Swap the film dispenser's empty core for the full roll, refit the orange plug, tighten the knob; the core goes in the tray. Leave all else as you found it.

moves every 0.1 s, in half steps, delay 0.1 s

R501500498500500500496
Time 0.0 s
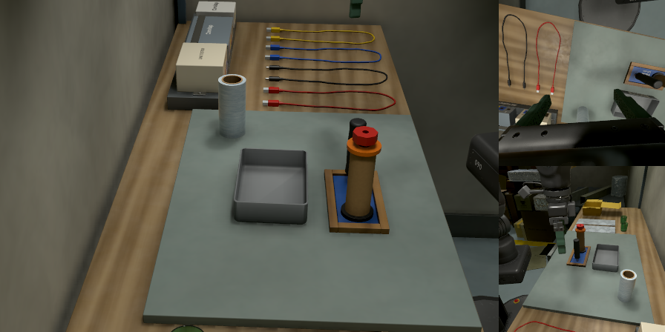C532 R550618598500600500523500403110e626525557

R502490487500510500500
R502476470500526500488
R503474442500544500500
R503482415500560500490
R504492396500570500500
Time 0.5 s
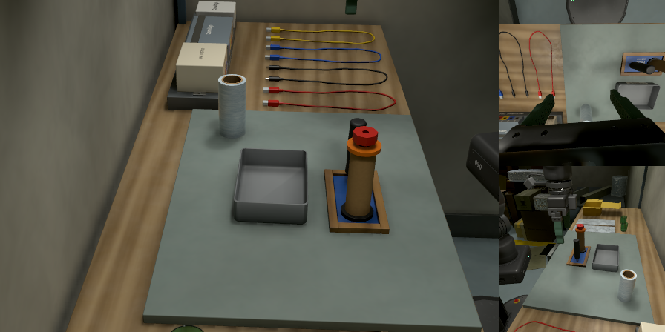C532 R550614590500600500498500400091e629525555

R504500389499574502492
R504506389499576502500
R503510391500576500496
R502514390498574499500
R502518390497574500500
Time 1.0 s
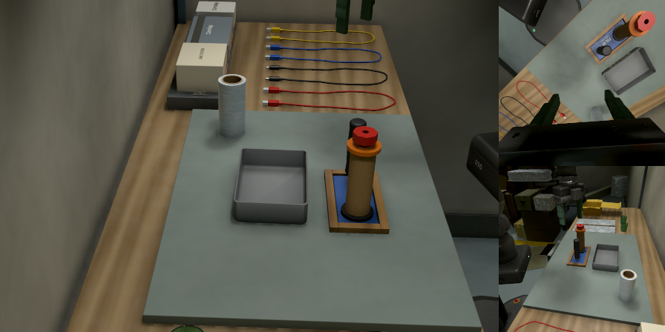C532 R550615560500600501434501425078e636523549

R502520392499576502500
R504522394499576502500
R504526394497574500500
R502530392497574500500
R501536397500574500500
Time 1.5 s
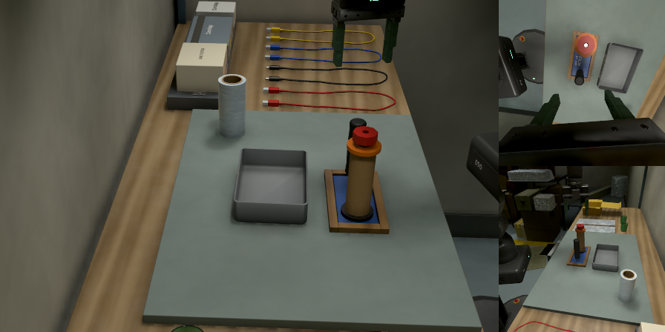C532 R551621531500600500401500485078e634524544

R502542402500574500500
R501544421497564500500
R501542448497548500500
R502530474499528502500
R502512491499512502500
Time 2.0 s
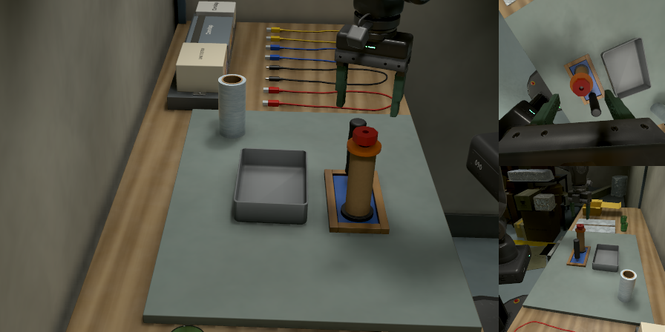C532 R551633510500600501408500540078e627526535

hold
hold
hold
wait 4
R502516504500500500494
R502534507500500500486
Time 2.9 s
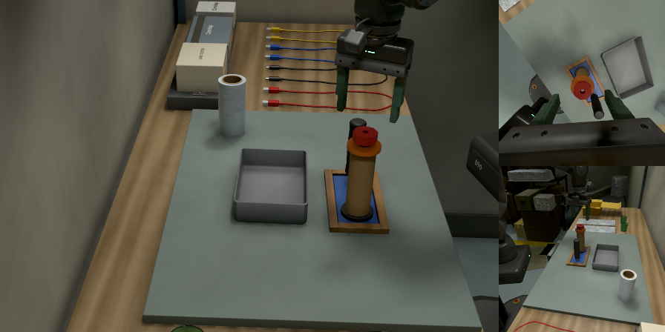C532 R551633510500600500410500543078e626526535

R502546507
R502548507500500500482
R504538505
R502526504
R502514504
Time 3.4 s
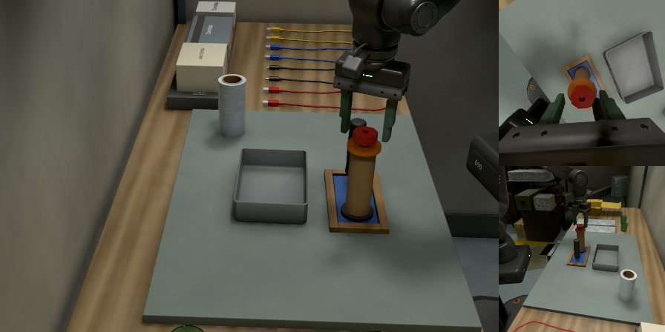C532 R551644511500600500410500543060e621528532

R502506504
R502502501
hold
hold
R502498501500500500460
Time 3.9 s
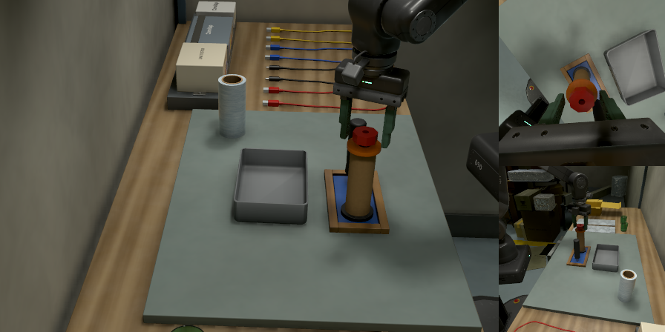C532 R551647512500600500410500543060e619528531

R502498501500500500460
R502498501500500500460
hold
R502500501500500500461
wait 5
R502500501500452500500
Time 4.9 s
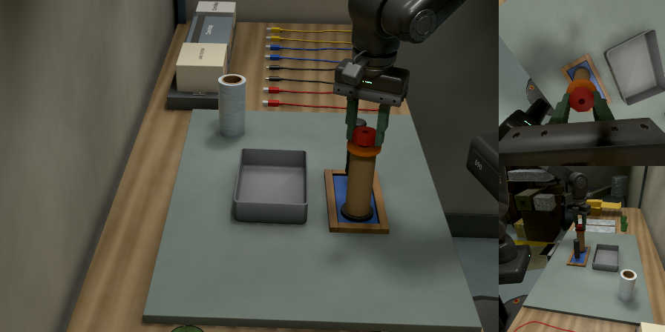C532 R551646512500600500410500543038e619528531

R502500501500402500500
R502500501500382500500
R502500501500382500500
R502500501500382500500
R502500501500384500500
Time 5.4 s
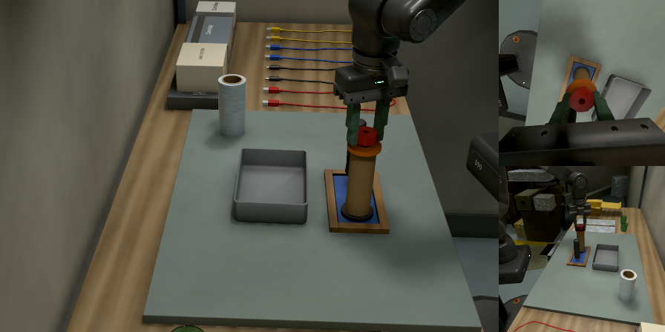C532 R551646512500600500411500455038e620528531

R502500501500384500500
R502500501500382500500
R502500501500382500500
R503500502500384500500
R503500502500384500500
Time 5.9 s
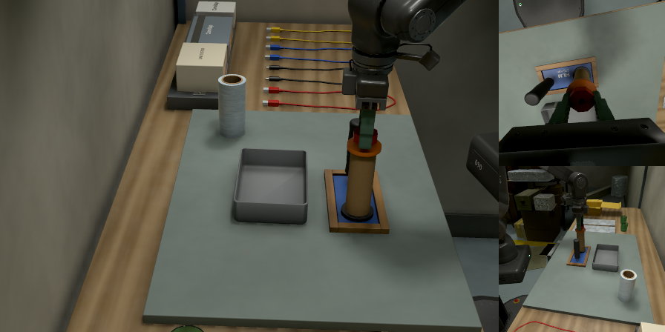C532 R551646511500600500499500400038e620528531

R503500502502382501500
R502500501502382501500
R502500501500384500500
R502500501502384501500
R500500503502384501500
